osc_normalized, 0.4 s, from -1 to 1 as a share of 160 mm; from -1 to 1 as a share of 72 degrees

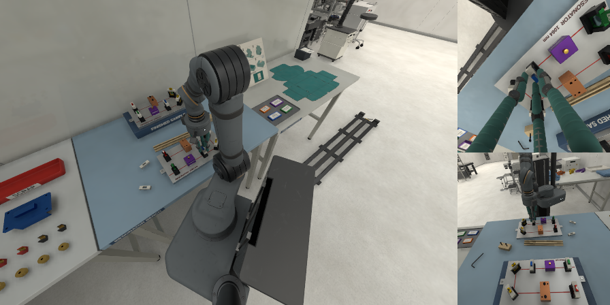R 256 -274 68, 0 0 -100, 50 87 0, 25. Base. Camera -32 101 665, 22 -54 -81, -92 -38 0

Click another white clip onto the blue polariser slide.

[0.000, 0.000, -0.045, 0.000, 0.000, 0.000, 0.77, 0.000, 0.000, 0.000]
